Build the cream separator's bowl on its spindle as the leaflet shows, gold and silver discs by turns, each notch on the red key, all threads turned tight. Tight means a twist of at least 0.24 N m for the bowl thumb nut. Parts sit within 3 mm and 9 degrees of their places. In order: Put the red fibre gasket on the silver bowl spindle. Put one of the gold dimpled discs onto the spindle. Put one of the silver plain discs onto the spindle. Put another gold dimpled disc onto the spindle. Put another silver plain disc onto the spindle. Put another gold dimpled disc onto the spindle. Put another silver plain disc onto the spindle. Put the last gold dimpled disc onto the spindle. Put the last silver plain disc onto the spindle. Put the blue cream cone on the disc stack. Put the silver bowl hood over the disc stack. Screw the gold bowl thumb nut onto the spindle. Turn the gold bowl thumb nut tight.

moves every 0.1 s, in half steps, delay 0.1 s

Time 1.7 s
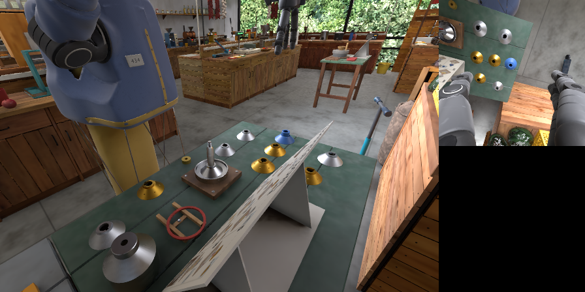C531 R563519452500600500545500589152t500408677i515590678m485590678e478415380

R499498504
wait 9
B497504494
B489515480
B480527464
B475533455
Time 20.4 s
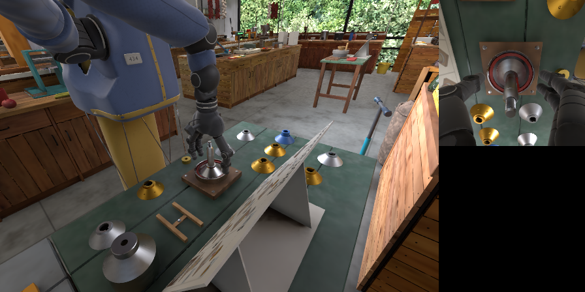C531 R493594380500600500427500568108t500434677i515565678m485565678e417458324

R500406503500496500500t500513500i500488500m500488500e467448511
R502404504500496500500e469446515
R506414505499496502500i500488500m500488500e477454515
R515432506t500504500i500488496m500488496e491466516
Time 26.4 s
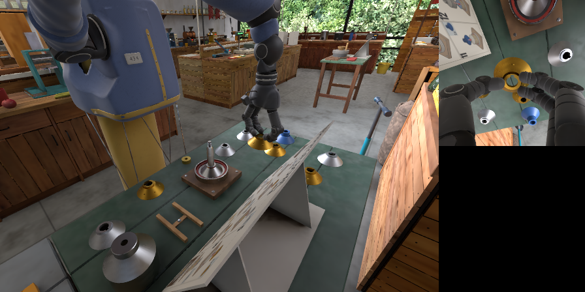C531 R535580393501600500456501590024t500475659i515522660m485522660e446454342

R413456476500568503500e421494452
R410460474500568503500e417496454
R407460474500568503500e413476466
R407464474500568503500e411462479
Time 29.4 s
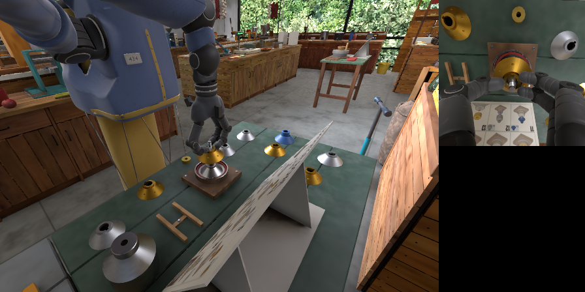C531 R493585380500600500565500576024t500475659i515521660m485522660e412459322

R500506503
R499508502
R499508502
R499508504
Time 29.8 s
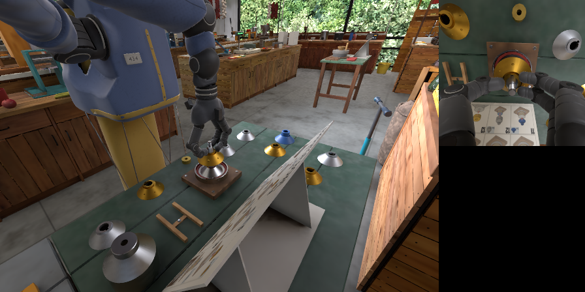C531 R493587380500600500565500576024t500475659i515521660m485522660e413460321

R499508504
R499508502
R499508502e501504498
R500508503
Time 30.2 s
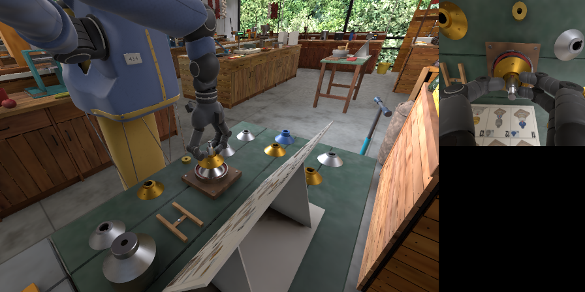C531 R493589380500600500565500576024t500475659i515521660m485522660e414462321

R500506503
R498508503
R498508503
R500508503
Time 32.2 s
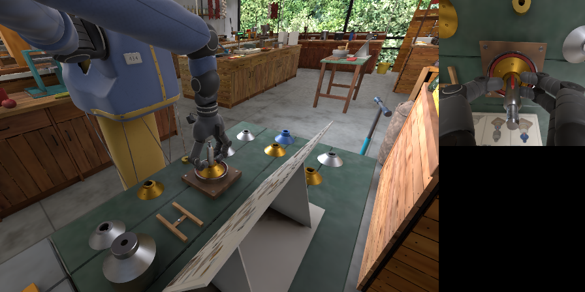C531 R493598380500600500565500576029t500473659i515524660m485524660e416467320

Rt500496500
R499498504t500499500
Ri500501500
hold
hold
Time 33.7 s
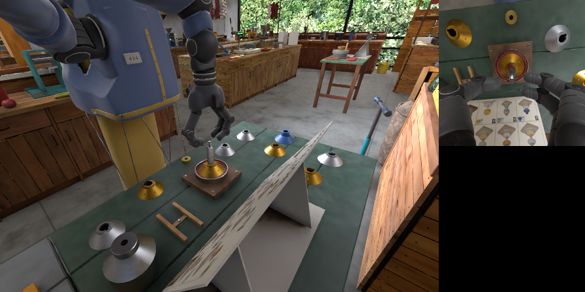C531 R493575381501600500576500565040t500468659i515530660m485530660e410455322

R517478557500520503500e539488518
R524502579500522500500e562500523
R524518592500524500500e576510528
R523528597500526500500e582518530
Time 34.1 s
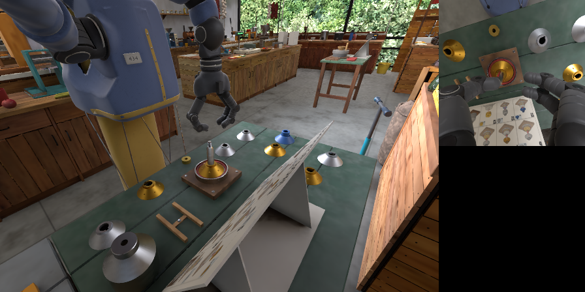C531 R498572394500600500586500552040t500468659i515530660m485530660e418450327

R525534595500526500500e584524531
R524538589500524500500e582528533
R520550581501524498500e578540530
R518562570501524498500e571550525
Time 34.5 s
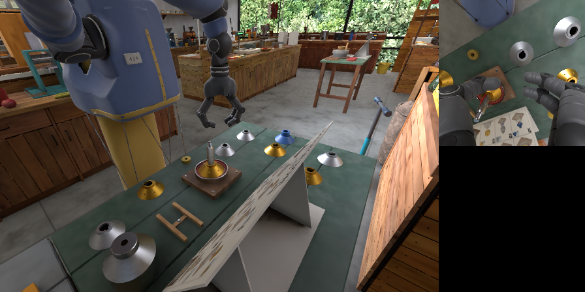C531 R503580414499600499594501534040t500468659i515530660m485530660e438454336

R512564548501518498500
R506562529501512498500
R501544513
R498526506
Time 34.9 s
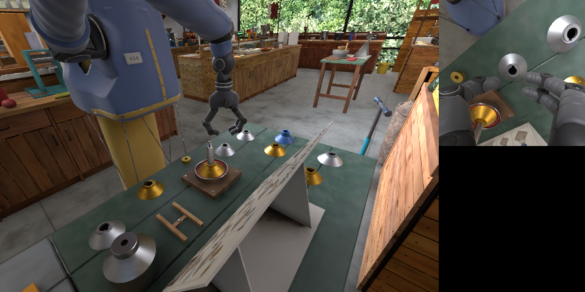C531 R506595423500600500598500522040t500468659i515530660m485530660e451464341

R498510503
hold
R500498503
hold
R500500503
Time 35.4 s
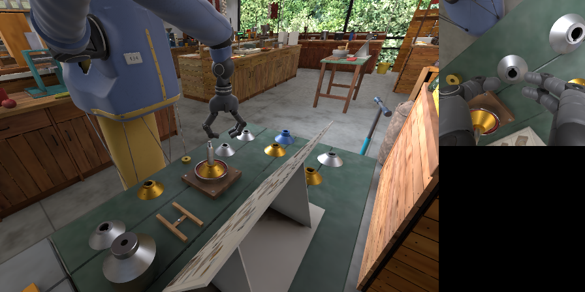C531 R506597423500600500598500522040t500468659i515530660m485530660e453468340

R500512503500502500500
R500526503e509518502
R499538504500502500500
R501542506500502500500
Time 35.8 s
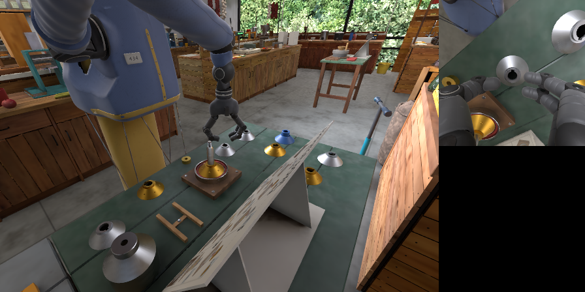C531 R506601423500600500598500521040t500468659i515530660m485530660e454470341

R500532503
R499518502
R499506502
hold
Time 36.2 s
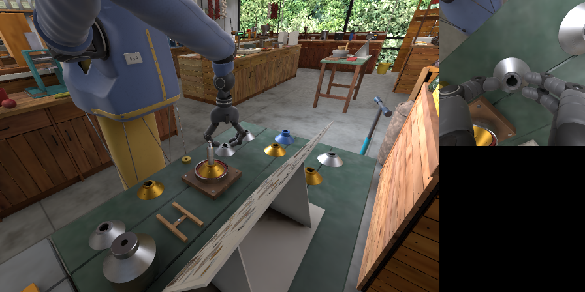C531 R506608423500600500598500520040t500468659i515530660m485530660e456475341

hold
Rt500505500i500496500m500496500
Rt500513500i500488500m500488500
Ri500488500m500488500
Rt500506500i500494500m500494500
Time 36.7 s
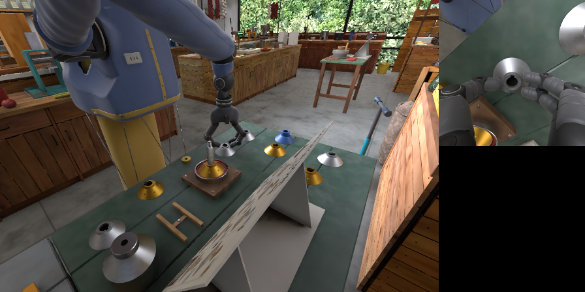C531 R506608423500600500598500520032t500472659i515527660m485527660e456475341

Rt500498499i500500499m500500499
Rt500500497i500499497m500498497
hold
Rt500503499i500497499m500497499
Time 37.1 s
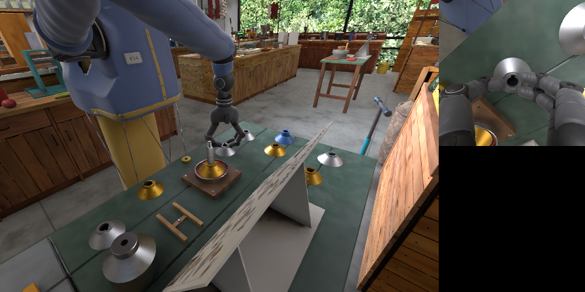C531 R506608423500600500598500520024t500476658i515522660m485523660e456475341

Rt500503500i500498500
Rt500503499
Rt500503499i500497499m500496499
hold
R500488503t500504499i500496499
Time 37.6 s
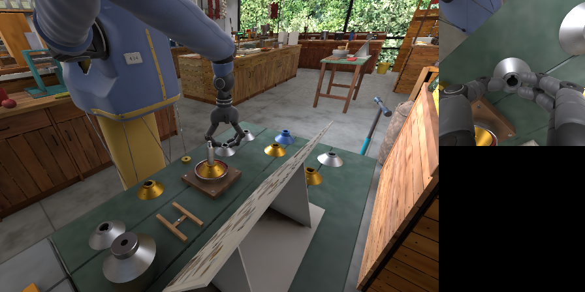C531 R506608423500600500598500520024t500476658i515522660m485522660e456475341

R500476503
R499450502498496499500e486464502
R499426502500490500500e478444503
R498404499500482500500
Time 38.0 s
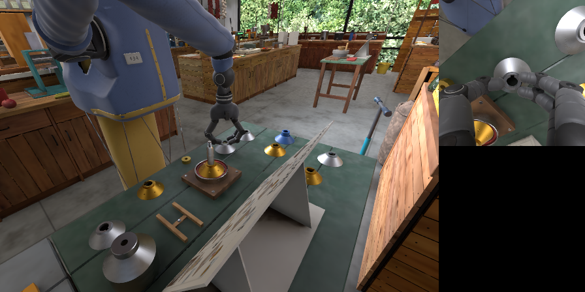C531 R506603423500600500598500521024t500475659i515521660m485522660e455471341

R497396490500474500500t500506497i500496498m500495498
R491402469500470503500i500495498e439434485
R484414444500468503500t500507497e423444473
R478432422500468500500e412460465
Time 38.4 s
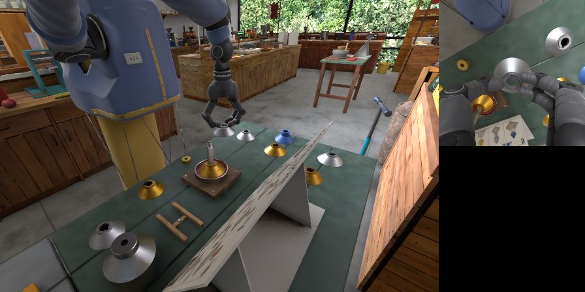C531 R505581420501600500592500539024t500475659i515521660m485522660e444456340

R475446409500470500500e405472457
R474454407499470502500e408482460
R473458408499470502500e412486465
R475468409499470502500e416492469
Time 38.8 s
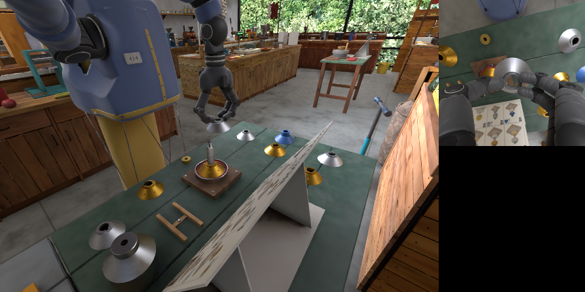C531 R499569401501600500580499560024t500476659i515521660m485522660e424448331

R476484418499474502500e430500474
R482514440499478502500e459516478
R488540462497482500500e484528481
R496552485497490500500e505532486
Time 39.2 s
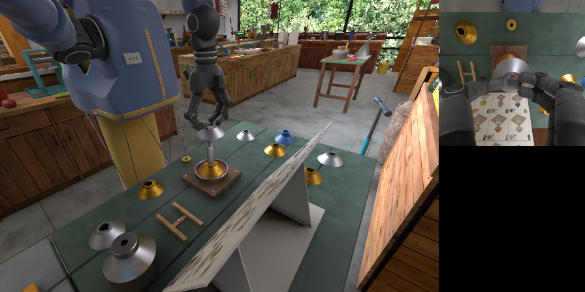C531 R494566382500600501566499575024t500476659i515521660m485522660e408448325

R497550500e513532489
R499536504e510524493
R499522504t500506496i500496498
R498510503t500505497m500496499
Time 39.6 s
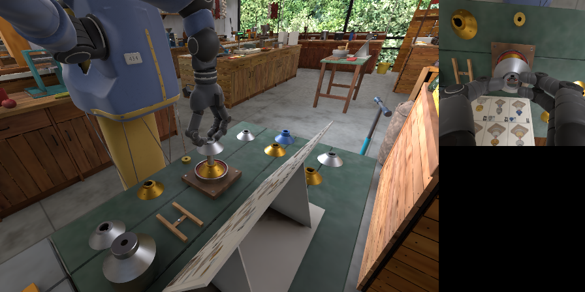C531 R493577380500600500563500578024t500476659i515521660m485522660e410454323

hold
hold
hold
hold
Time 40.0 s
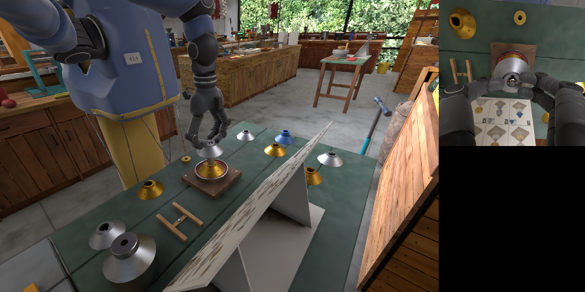C531 R493579380500600500563500578024t500476659i515522660m485522661e411455323

hold
R502496504
hold
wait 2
R499500502500498500500
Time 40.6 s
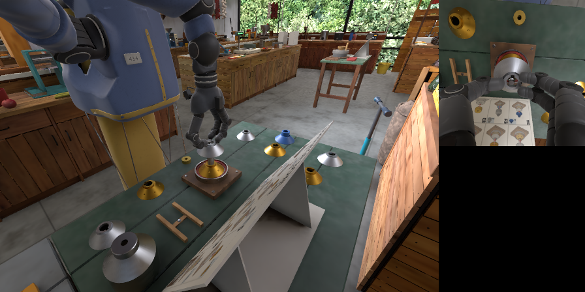C531 R494579380500600500563500578024t500476659i515522660m485522661e411455323

R498502503
R498504503500498500500
R499506502
R499508502
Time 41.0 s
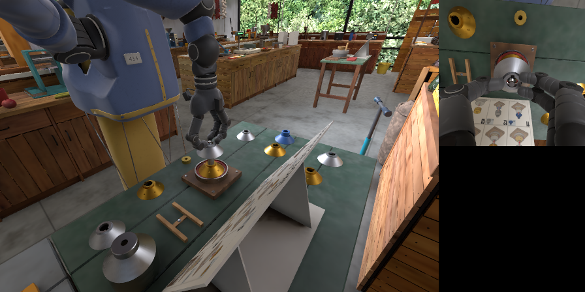C531 R493580380500600500562500579024t500476659i515522660m485522661e411455323

R500508503
R500508503
R499508504
R499508504
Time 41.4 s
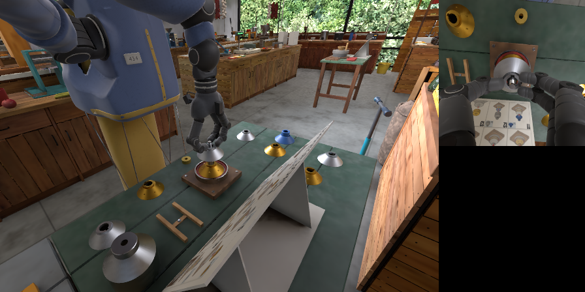C531 R493582380500600500562500579024t500476659i515522660m485522661e412457322

R499508502
R499508502
R500508503
R500508503
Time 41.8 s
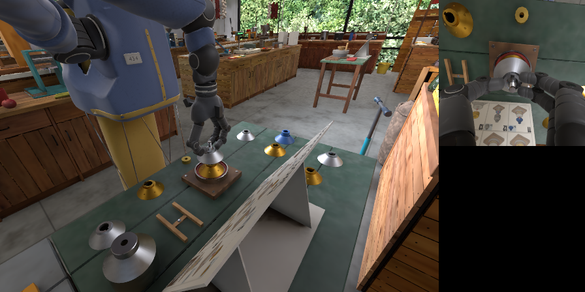C531 R493585380500600500562500579024t500476659i515522660m485522661e412459322

R499506504
R499506504
R500508503
R499510502
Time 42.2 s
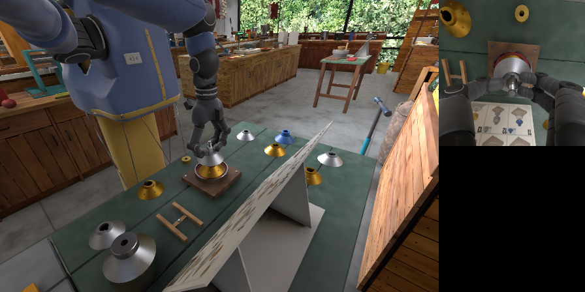C531 R493587380500600500562500579024t500476659i515522660m485522661e413460321

R498508503e501504498
R498508503
R500508503
R500508503
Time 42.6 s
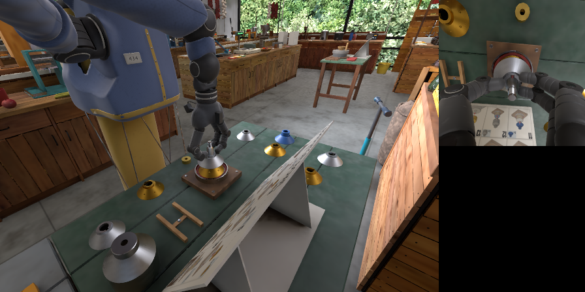C531 R493589380500600500562500579024t500476659i515522660m485522661e414461321

R499508502
R499508502
R500508503
R499508504
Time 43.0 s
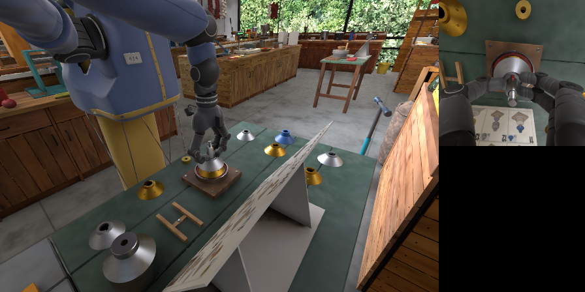C531 R493592380500600500562500579024t500476659i515522660m485522661e415463321

R499508504
R500508503
R499508502
R498508503
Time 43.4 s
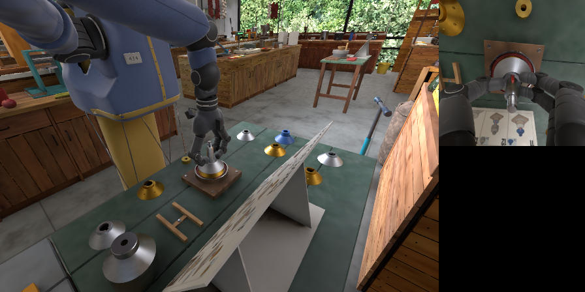C531 R493594380500600500562500579024t500476659i515522660m485522661e415464321

R499506504
R500506503
R500508503
R500506503t500502499i500498499m500498499
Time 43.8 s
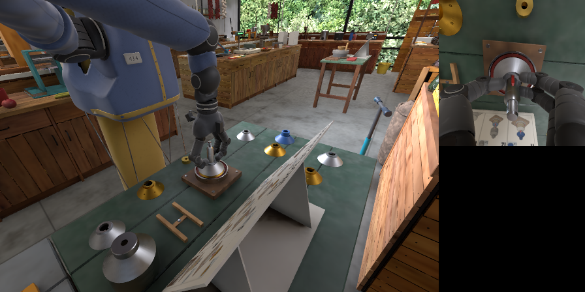C531 R493597380500600500562500579024t500476659i515522660m485522661e416466320

Rt500500501i500499500m500499500
R498500503t500498500i500502500m500502500
Rt500497500i500503500m500503500
Rt500495500i500505500m500505500
Rt500493500i500508500m500509500
